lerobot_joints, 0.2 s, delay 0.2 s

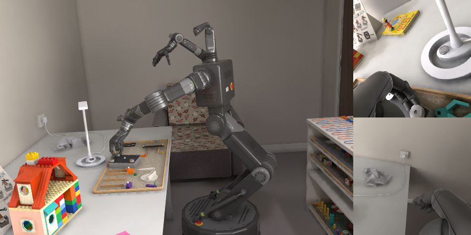R joints 106 61 -63 102 -82 83 -133, 461 -226 478, -5 41 -91, 99 12 0, 96, tips 15 -12 123, 21 106 124, 4 106 125, -13 107 122, -28 104 102. L joints 66 73 -89 104 39 -77 112, 426 477 56, 1 -2 -100, -41 -91 2, 18, tips 16 -29 124, 24 -62 125, 6 -61 125, -9 -41 57, -21 -41 52. Torso joints 283. Base. Camera -648 1992 696, 41 -88 -24, -91 -40 -7
{"right_j1.pos": 105.9, "right_j2.pos": 61.0, "right_j3.pos": -63.4, "right_j4.pos": 102.1, "right_j5.pos": -81.6, "right_j6.pos": 82.7, "right_j7.pos": -132.8, "right_grip.pos": 100, "right_thumb_x.pos": 14.9, "right_thumb_y.pos": -12.0, "right_thumb_z.pos": 123.1, "right_index_x.pos": 21.1, "right_index_y.pos": 105.6, "right_index_z.pos": 124.2, "right_middle_x.pos": 4.0, "right_middle_y.pos": 106.3, "right_middle_z.pos": 125.3, "right_ring_x.pos": -12.5, "right_ring_y.pos": 106.7, "right_ring_z.pos": 121.6, "right_little_x.pos": -28.1, "right_little_y.pos": 104.4, "right_little_z.pos": 102.2, "left_j1.pos": 65.6, "left_j2.pos": 73.3, "left_j3.pos": -89.1, "left_j4.pos": 104.3, "left_j5.pos": 38.7, "left_j6.pos": -76.9, "left_j7.pos": 111.5, "left_grip.pos": 18, "left_thumb_x.pos": 15.7, "left_thumb_y.pos": -28.9, "left_thumb_z.pos": 124.3, "left_index_x.pos": 24.2, "left_index_y.pos": -62.1, "left_index_z.pos": 125.2, "left_middle_x.pos": 6.4, "left_middle_y.pos": -60.9, "left_middle_z.pos": 124.9, "left_ring_x.pos": -9.5, "left_ring_y.pos": -40.9, "left_ring_z.pos": 57.0, "left_little_x.pos": -21.5, "left_little_y.pos": -40.8, "left_little_z.pos": 51.7, "t1.pos": 283.4, "forward.pos": 0.0, "left.pos": 0.0, "turn_left.pos": 0.0}

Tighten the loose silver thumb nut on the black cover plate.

{"right_j1.pos": 105.9, "right_j2.pos": 61.0, "right_j3.pos": -63.4, "right_j4.pos": 102.1, "right_j5.pos": -81.6, "right_j6.pos": 82.7, "right_j7.pos": -132.8, "right_grip.pos": 100, "right_thumb_x.pos": 14.9, "right_thumb_y.pos": -12.0, "right_thumb_z.pos": 123.1, "right_index_x.pos": 21.1, "right_index_y.pos": 105.6, "right_index_z.pos": 124.3, "right_middle_x.pos": 3.9, "right_middle_y.pos": 106.3, "right_middle_z.pos": 125.3, "right_ring_x.pos": -12.6, "right_ring_y.pos": 106.7, "right_ring_z.pos": 121.6, "right_little_x.pos": -28.2, "right_little_y.pos": 104.3, "right_little_z.pos": 102.2, "left_j1.pos": 64.2, "left_j2.pos": 78.1, "left_j3.pos": -89.7, "left_j4.pos": 106.8, "left_j5.pos": 34.7, "left_j6.pos": -63.9, "left_j7.pos": 98.7, "left_grip.pos": 3, "left_thumb_x.pos": 16.0, "left_thumb_y.pos": -43.0, "left_thumb_z.pos": 120.7, "left_index_x.pos": 22.8, "left_index_y.pos": -54.3, "left_index_z.pos": 122.7, "left_middle_x.pos": 6.1, "left_middle_y.pos": -55.2, "left_middle_z.pos": 122.5, "left_ring_x.pos": -10.1, "left_ring_y.pos": -43.4, "left_ring_z.pos": 55.5, "left_little_x.pos": -21.3, "left_little_y.pos": -41.2, "left_little_z.pos": 51.3, "t1.pos": 283.4, "forward.pos": 0.0, "left.pos": 0.0, "turn_left.pos": 0.0}
